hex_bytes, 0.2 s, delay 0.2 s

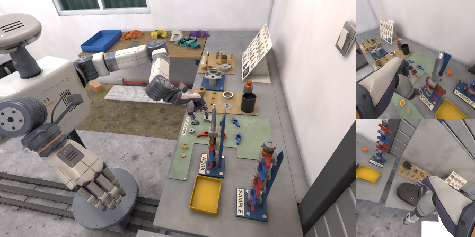R -221 429 258, 0 100 0, 88 0 -48, 96, tips 15 -12 123, 21 106 124, 4 106 125, -13 107 122, -28 104 102. L 47 564 619, 38 87 -32, -65 0 -76, 30, tips 15 -16 124, 15 -78 125, 6 -43 74, -10 -40 66, -21 -39 60. Camera 833, -6 67 74, 100 9 0

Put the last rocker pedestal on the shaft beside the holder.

80080080080080080000080080080080080080080080080080080080080080080087A8058A988A800719AFD800800800800800800800800800800800800800800800
